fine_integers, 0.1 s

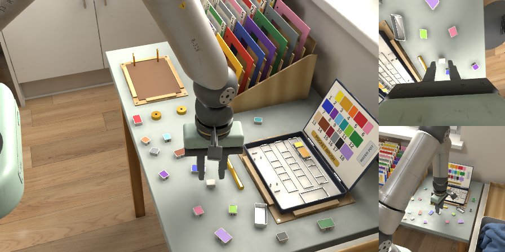R 495 -70 37, 0 0 -100, -97 24 0, 30. Base. Camera 265 -644 726, 23 71 -67, 95 -30 0
49504,-7041,3718,19345,-24719,21,3043,0,0,0

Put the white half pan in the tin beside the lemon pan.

49599,-7072,3118,19237,-24803,20,3043,-21,0,0
